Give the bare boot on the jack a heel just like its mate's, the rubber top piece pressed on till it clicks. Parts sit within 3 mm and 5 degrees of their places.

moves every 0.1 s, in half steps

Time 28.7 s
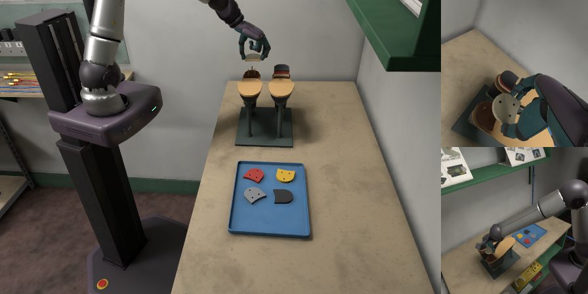C537 R521623552501600499599499489053t515511624i523579626m506579626r490541561l478540555e430524511

R497498500503500500500
R499498499
hold
hold
R494512503
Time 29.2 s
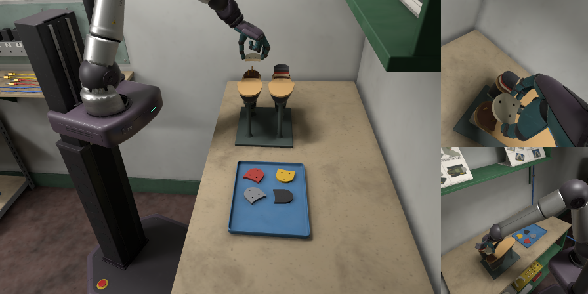C537 R521623552500600500599500489053t515511624i523579626m506579626r490541561l478540555e430524511

R493528507
R491542510
R492544509
R495538506
R497528500
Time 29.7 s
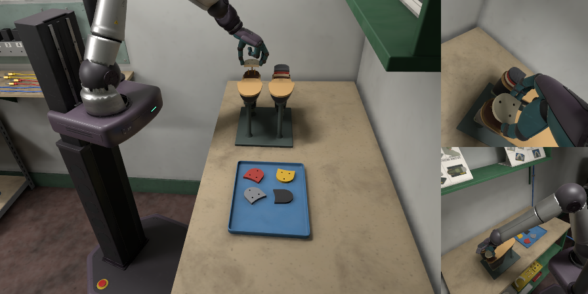C537 R520629554500600500599500489053t515511624i523579626m506579626r490541561l478540555e431526515

R497518500
R499512499
R499510499
R499508499
R499508499
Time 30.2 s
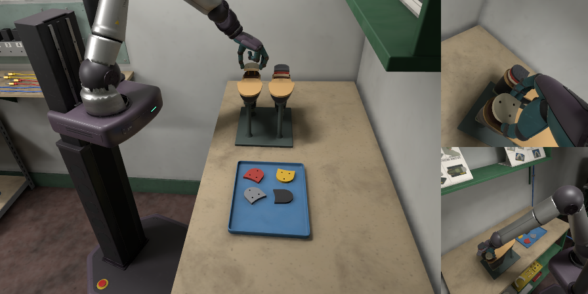C537 R520633554500600500599500489053t515511624i523579626m506579626r490541561l478540555e432527517

R499506499
hold
hold
hold
hold
R496510499
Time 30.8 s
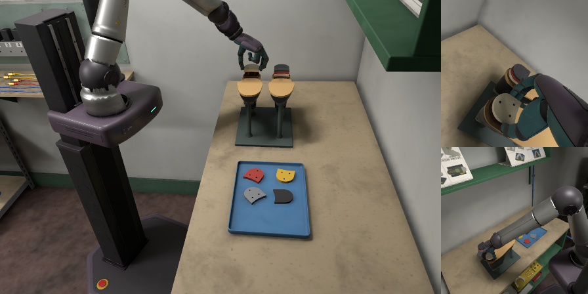C537 R520634554501600500599500489053t515511624i523579626m506579626r490541561l478540555e433528518

R496520499
R496524499
R499520499t500504500
Rt500501500i500499500m500499500
Rt500499500i500501500m500501500
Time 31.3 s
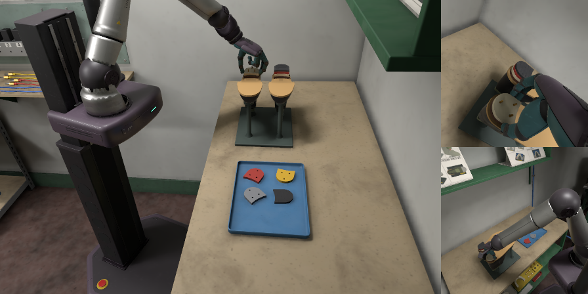C537 R520638554501600500599500489053t515511625i523579626m506579626r490541561l478540555e433529520

Rt500497500i500504500m500504500
Rt500495500i500506500m500506500
Rt500494500i500507500m500508500r500500502l500500502
Rt500498500
Rr499500503l500500502
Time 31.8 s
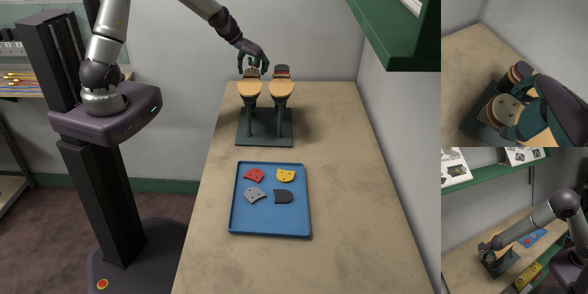C537 R520638554501600500599499489066t515505625i524586626m506586626r490541561l478540556e433529520

Rr500500502l500500502
Rr500500502
Rr500500502
Rl500500501
hold
Rr500499501l501499501
hold
R499484499
R497458497
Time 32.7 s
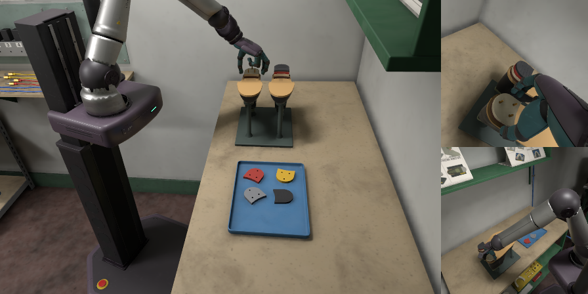C537 R520638554500600500599500489066t515506625i524587626m506588626r490540566l479539559e433529520

R496434483500498500500
R495420458500496500500
R493432415500488500500
R491454373500476500500
R492478349500468500500
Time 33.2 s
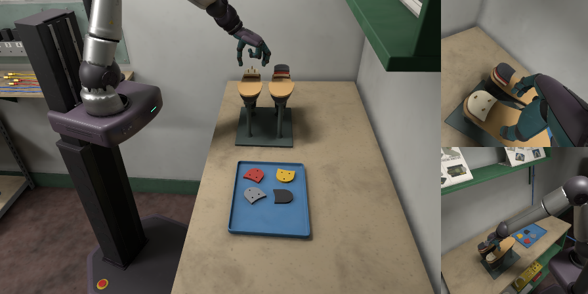C537 R519625541500600500600500497066t515506625i524587626m506588626r490540566l479539559e429522507

R492492349500464500500
R491498359500464500500e487480407
R490498374500466500500e489486414
R491498386499468499500e491492421
R494498394499472499500e494496421
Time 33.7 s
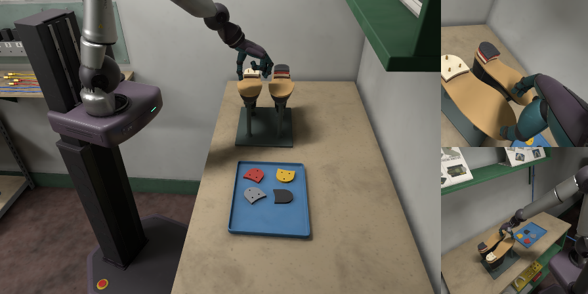C537 R518625514500600500598500521066t515506625i524587626m506588626r490540566l479539559e426517488

R494498397499472499500e497498424
R492498393500472500500e495500425
R492498387500470500500e495502428
R493500380500468500500e497506432
R492510366501462499500e506512419
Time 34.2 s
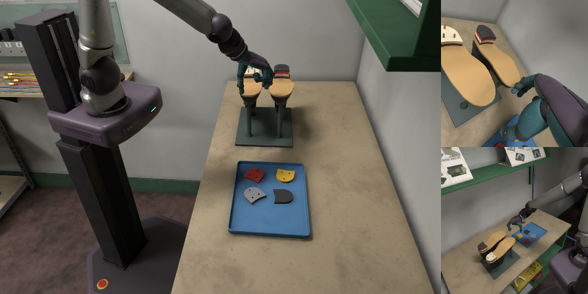C537 R517625492500600500592500540066t515506625i524587626m506588626r490540566l479539559e425518473

R490524348501456499500
R489556343501452499500
R490588350501450499500
R490626380500450500500
R492652414500450500500
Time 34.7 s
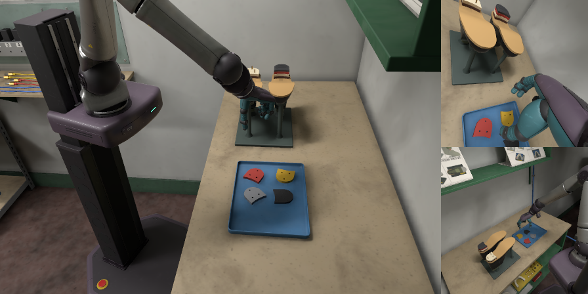C537 R516641464500600501573500568066t515506625i524587626m506588626r490540566l479539559e433526449

R494668451499452499500
R495672476499458499500
R495654493499470499500
R496624499
R496580502499492499500
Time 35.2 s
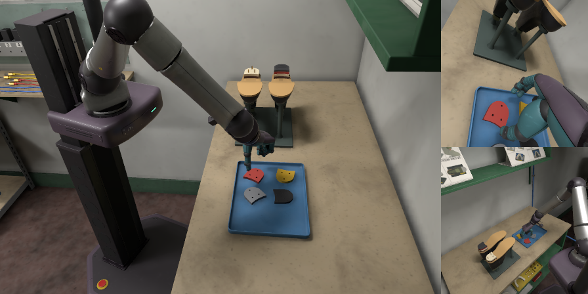C537 R515671459500600501555500583066t515506625i524587626m506588626r490540566l479539559e448549428

R497540500
hold
R497502500500500500500
hold
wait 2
R500518500
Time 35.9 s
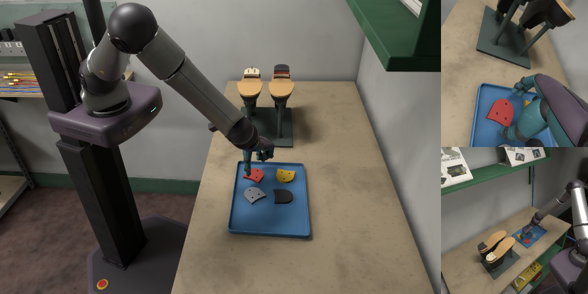C537 R515675460500600500555500584066t515506625i524587626m506588626r490540566l479539559e450553426

R500536500500498500500
R500548500
R500546500
R499534501
R497522500e510518495
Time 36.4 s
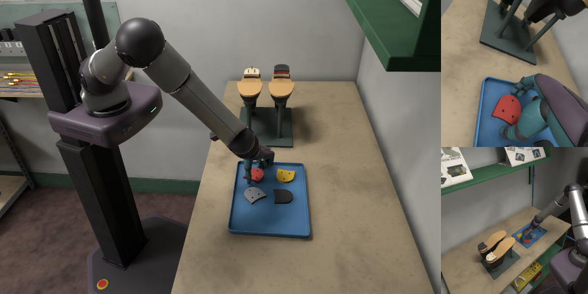C537 R515683460500600501554500584066t515506625i524587626m506588626r490540566l479539559e453560423

Re506508500
hold
Rm500499500
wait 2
Rt500504500i500497500m500495500
hold
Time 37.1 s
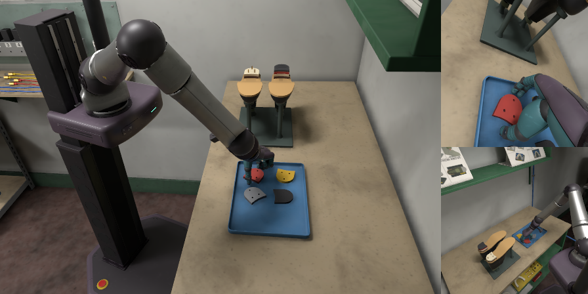C537 R515684460500600501554499584064t515507625i524586626m506586625r490540566l479539559e454561423

hold
Rt500504500i500497500m500495500
Rt500504500i500496500m500495500
Rt500504500m500495500
Rt500504500i500496500m500495500
Rt500505500i500496500m500495500
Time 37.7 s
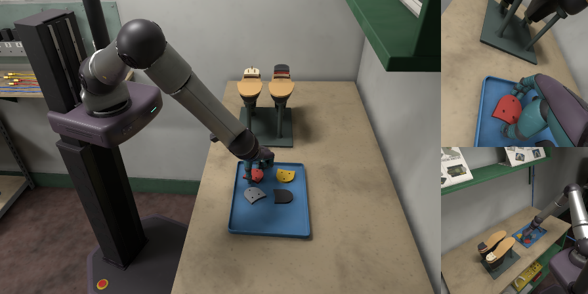C537 R515684460500600501554499584055t515510624i524582626m506579625r490540566l479539559e454561423

R497502500t501500500i500496500m500501500
Ri500495500m500501500
Ri500495500
Rt500501500i500500499
Rt500506500i500499500m500498500r500500499l500500499
Rr500500497l500500498
Rt500505500i500498500m500497500l500500497
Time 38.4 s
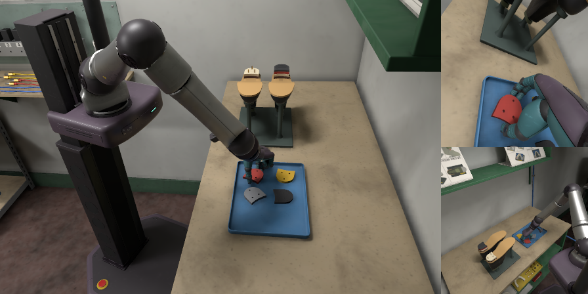C537 R515684460500600501554500584054t515511625i524581626m506580625r490540564l479539558e454561423

Ri500497500r500500497
Rr500501498l500501498
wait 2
R497474500
R497442500
R499392499500498500500
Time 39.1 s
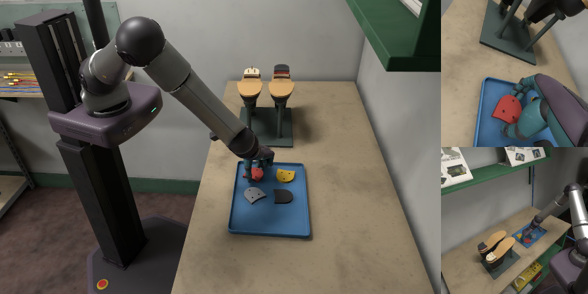C537 R515683459500600501554500584054t515511625i524580626m506579625r490541562l478540555e453558424

R499354501500494500500e453394557
R499328501500490500500t500505500r500501499e444386573
R498318509500484500500e440390581
R498318526500482500500
R501324550500480500500
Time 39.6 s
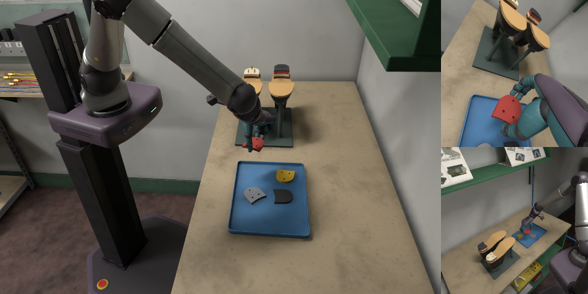C537 R516649460501600500548499588054t515511625i524580626m506579626r490542561l478540555e441537437

R504346585501482501500
R507372617501482501500
R508410648501482501500
R511442669500480500500
R511470681500480500500
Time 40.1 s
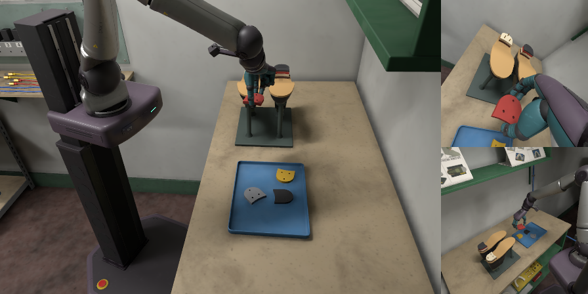C537 R517624484500600500536500593054t515511625i524580626m506579626r490542561l478540555e436526452

R511486686500480500500
R510494688500480500500
R510496688501482499500
R510498685501482499500
R510498685501482499500
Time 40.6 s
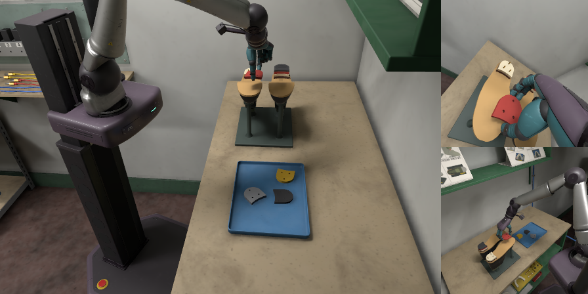C537 R520623522500600500523500597054t515511625i524580626m506579626r490542561l478540555e446528463

R510498682501484499500e566528579
R509498674501486499500e561530585
R507498647
R504498612
R500496568
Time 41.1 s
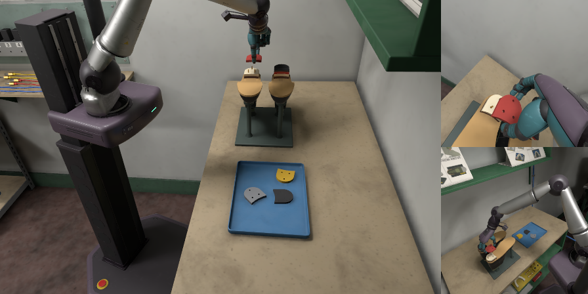C537 R522623555500600500514500599054t515511625i524580626m506579626r490542561l478540555e458533478

hold
hold
hold
Rt501505499i499497499m500497499
hold
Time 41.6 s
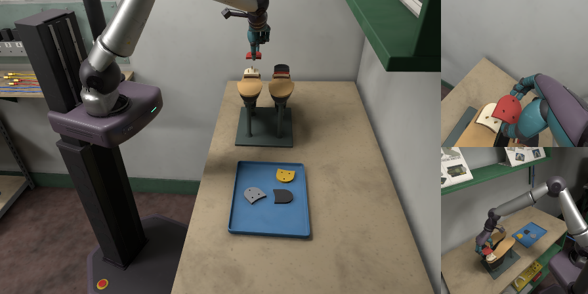C537 R522623559500600500514499599053t515511624i524580625m506579625r490542561l478540555e459534481

hold
R491514495
R485530489500498500500
R484542488
R485544489
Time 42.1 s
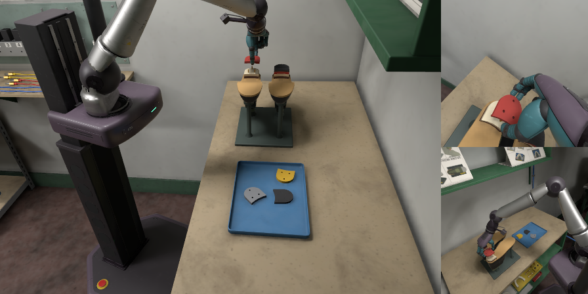C537 R521627557500600500513500599053t515511624i523580625m506578625r490542561l478540555e459535480

R490538493
R493528496
R496520499
R497512500
R497510500
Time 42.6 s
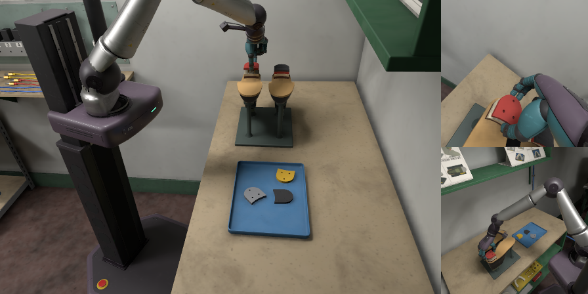C537 R520633557500600500513499599053t515511624i523580625m506578625r490542561l478540555e462537479

R497508500
R497508497
R497506497
hold
hold
